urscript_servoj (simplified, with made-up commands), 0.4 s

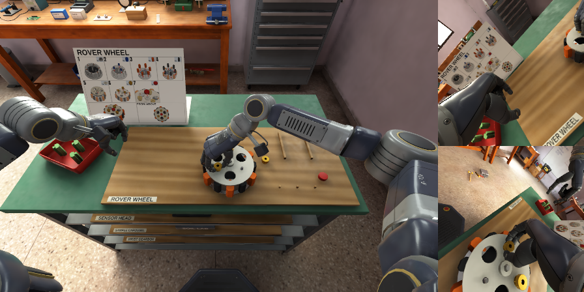R joints 26 72 -90 79 103 -65 -57, 452 4 95, 0 -1 -100, -23 97 -1, 19, tips 15 30 124, 24 63 125, 6 64 125, -9 40 57, -21 40 52. L joints 79 83 -90 109 72 -57 18, 474 295 174, 0 0 -100, -96 26 0, 23, tips 15 -20 125, 15 -73 126, 6 -44 74, -10 -40 66, -21 -39 60. Torso joints 605. Base. Head 0 52. Camera 109 1 639, 61 0 -79, 0 -100 0
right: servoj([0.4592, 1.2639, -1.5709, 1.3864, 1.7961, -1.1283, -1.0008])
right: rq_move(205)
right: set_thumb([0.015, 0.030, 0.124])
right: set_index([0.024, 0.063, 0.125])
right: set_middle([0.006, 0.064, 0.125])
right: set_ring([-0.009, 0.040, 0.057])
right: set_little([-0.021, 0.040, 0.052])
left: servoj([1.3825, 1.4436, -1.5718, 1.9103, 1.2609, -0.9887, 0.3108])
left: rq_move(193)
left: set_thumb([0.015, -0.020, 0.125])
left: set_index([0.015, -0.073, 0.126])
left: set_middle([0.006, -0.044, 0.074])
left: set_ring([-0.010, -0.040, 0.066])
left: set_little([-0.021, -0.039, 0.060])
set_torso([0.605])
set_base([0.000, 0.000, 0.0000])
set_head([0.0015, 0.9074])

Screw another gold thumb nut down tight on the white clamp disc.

right: servoj([0.5779, 1.2877, -1.6990, 1.6919, 1.2747, -0.8465, 0.0010])
right: rq_move(246)
right: set_thumb([0.016, 0.042, 0.121])
right: set_index([0.023, 0.059, 0.124])
right: set_middle([0.006, 0.058, 0.123])
right: set_ring([-0.010, 0.042, 0.056])
right: set_little([-0.021, 0.041, 0.051])
left: servoj([1.3813, 1.4426, -1.5737, 1.9092, 1.2584, -0.9878, 0.3115])
left: set_index([0.014, -0.073, 0.126])
left: set_middle([0.006, -0.043, 0.074])
set_base([0.000, 0.000, -0.0002])
set_head([0.0028, 0.9068])
